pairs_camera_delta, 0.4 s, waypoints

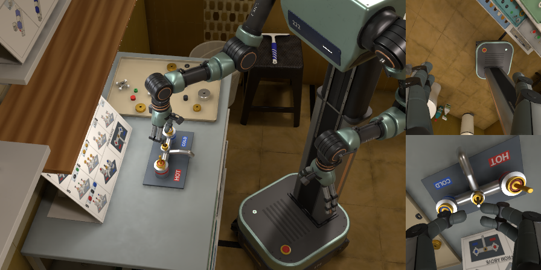R -135 2 1679, 1 65 76, -44 69 -58, 19, tips 0 -19 130, 12 18 130, -12 17 130. L 359 180 1522, 0 63 77, -48 -68 56, 126, tips 0 75 145, 12 -74 147, -12 -74 147. Base. Camera 2244, -1 -65 -76

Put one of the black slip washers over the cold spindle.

R: position x=+7 y=-67 z=+49 rotation rx=+0.1 ry=+16.7 rz=+19.7 grip=+1 thumb thumb_x=+0 thumb_y=+0 thumb_z=+0 index index_x=+0 index_y=+1 index_z=+0 middle middle_x=+0 middle_y=+1 middle_z=+0 | L: position x=+0 y=+0 z=+0 rotation rx=-0.1 ry=+0.0 rz=+0.0 | base forward=+0 left=+0 turn_left=+0.0
